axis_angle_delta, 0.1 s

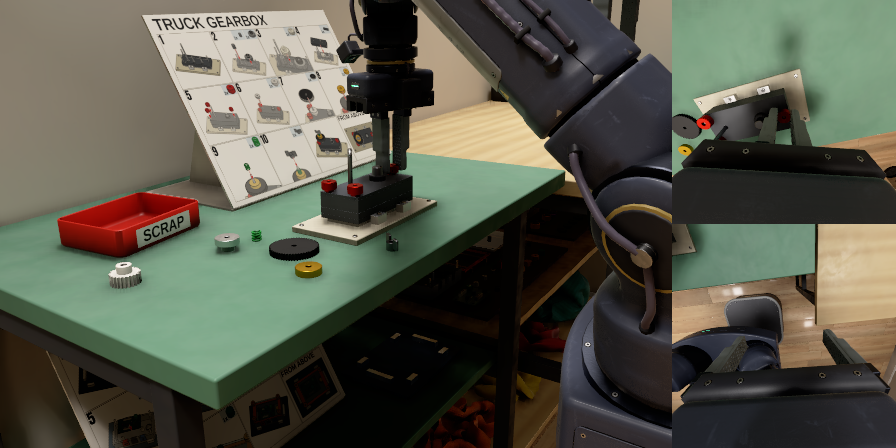R 266 -276 217, 0 0 -100, 0 -100 0, 110. L 471 -30 65, 0 0 -100, -32 -95 0, 18. Camera -22 703 263, 60 -74 -31, -78 -62 -3

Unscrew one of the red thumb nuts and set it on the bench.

right position: 0.0 0.0 0.0; rotation: -0.47 -0.88 -0.03 0.1
left position: 0.0 0.0 0.0; rotation: 0.00 0.00 1.00 27.9; gripper: 1.1
